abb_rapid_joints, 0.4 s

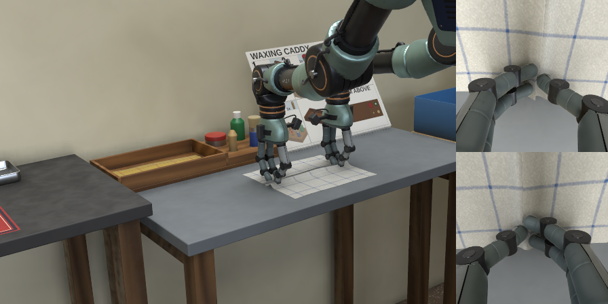R joints 43 -14 38 -10 -81 10, 609 -97 17, 1 0 -100, 100 1 1, 0, tips 0 -13 145, 12 -1 146, -12 3 145. L joints 41 -14 41 -11 -82 12, 606 99 16, 1 0 -100, -100 -2 -1, 1, tips 0 14 143, 12 -2 146, -12 -6 144. Torso joints 787. Base. Camera -573 906 510, 83 -48 -29, -52 -86 -5
T_ROB_R: MoveAbsJ [42.7,-13.8,38.0,-10.1,-81.1,10.1], vmax, fine, tool0;
T_ROB_R: g_MoveTo 0.0;
T_ROB_R: Set_thumb [0.0,-13.4,144.7];
T_ROB_R: Set_index [11.5,-0.6,146.4];
T_ROB_R: Set_middle [-11.5,3.0,144.8];
T_ROB_L: MoveAbsJ [41.2,-13.8,40.5,-10.5,-81.7,11.6], vmax, fine, tool0;
T_ROB_L: g_MoveTo 0.6;
T_ROB_L: Set_thumb [0.0,13.9,143.5];
T_ROB_L: Set_index [11.5,-1.9,145.6];
T_ROB_L: Set_middle [-11.5,-5.6,144.5];
Set_torso [786.6];
Set_base [0.0,0.0,0.0];

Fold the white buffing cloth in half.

T_ROB_R: MoveAbsJ [41.5,-14.1,41.8,-10.6,-83.6,9.7], vmax, fine, tool0;
T_ROB_R: g_MoveTo 0.5;
T_ROB_R: Set_thumb [0.0,-7.6,142.6];
T_ROB_R: Set_index [11.5,-6.2,144.1];
T_ROB_R: Set_middle [-11.5,2.5,144.7];
T_ROB_L: MoveAbsJ [40.2,-14.2,44.0,-10.9,-84.4,11.1], vmax, fine, tool0;
T_ROB_L: g_MoveTo 0.0;
T_ROB_L: Set_thumb [0.0,10.6,142.4];
T_ROB_L: Set_index [11.5,3.0,144.0];
T_ROB_L: Set_middle [-11.5,-3.6,144.5];
Set_base [0.1,0.2,0.0];
